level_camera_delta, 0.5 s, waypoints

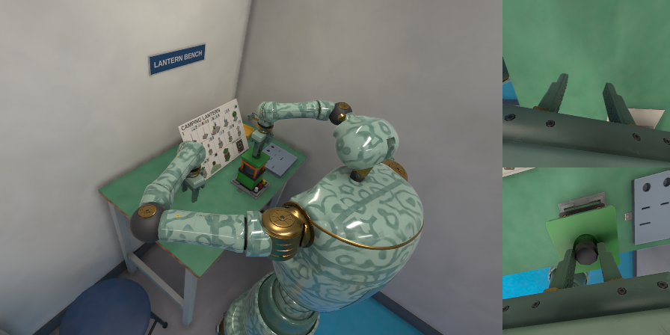R 176 716 882, 0 100 1, 57 -1 82, 33. L -83 779 639, 0 100 0, -70 0 71, 54. Base. Camera 923, 14 67 73, 98 -20 0

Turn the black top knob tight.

R499501499499502500494 L500500500 B500500500
